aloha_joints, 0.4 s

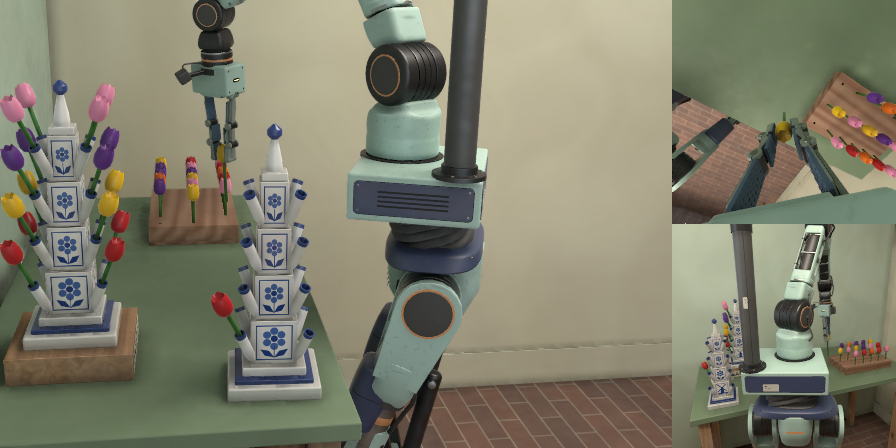R joints 37 24 18 115 -18 43 -73, 422 -177 239, -3 -7 -100, 91 -41 0, 24. Torso joints 425. Base. Camera -146 1579 643, 17 -94 -29, -98 -19 3
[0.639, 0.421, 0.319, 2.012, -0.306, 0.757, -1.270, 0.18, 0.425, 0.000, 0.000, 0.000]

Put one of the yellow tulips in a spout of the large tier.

[0.425, 0.302, 0.353, 2.152, -0.322, 0.788, -0.982, 0.00, 0.425, 0.000, 0.000, 0.000]
